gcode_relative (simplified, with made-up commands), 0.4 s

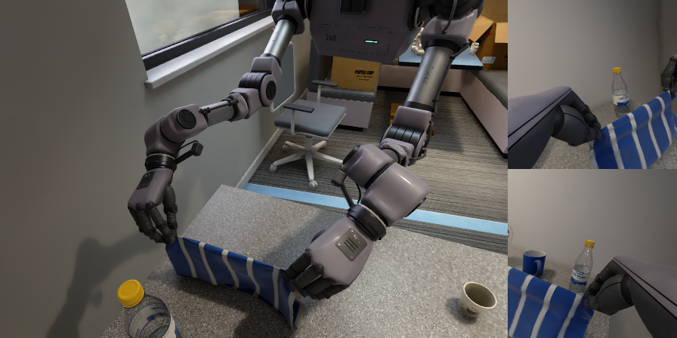R 761 -43 136, 17 47 -87, 90 29 34, 0, tips 15 40 125, 21 53 126, 5 51 126, -11 47 122, -28 48 109. L 685 200 137, 35 -44 -83, -93 -9 -35, 0, tips 15 -40 126, 21 -52 126, 5 -51 126, -11 -47 122, -28 -49 110. Base. Camera 909 332 561, -59 -54 -60, -64 77 -6

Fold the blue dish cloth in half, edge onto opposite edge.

T1 G91 G1 X-4.3 Y-1.3 Z-8.5 A0.0 B0.0 C0.0 S0.2
T2 G91 G1 X-4.0 Y-1.4 Z-8.8
